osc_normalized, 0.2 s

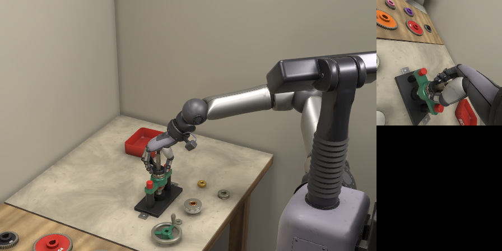R 535 -185 957, 0 0 -100, 93 36 0, 27, tips 11 19 104, 19 58 106, 2 59 106, -11 52 102. Base. Camera -145 1009 1848, 39 -79 -48, -89 -45 1

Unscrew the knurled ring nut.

[0.000, 0.000, 0.000, 0.000, 0.000, 0.000, 0.24, -0.002, -0.046, 0.007, 0.001, 0.032, 0.005, 0.001, 0.028, 0.004, 0.000, 0.023, 0.000, 0.000, 0.000, 0.000]
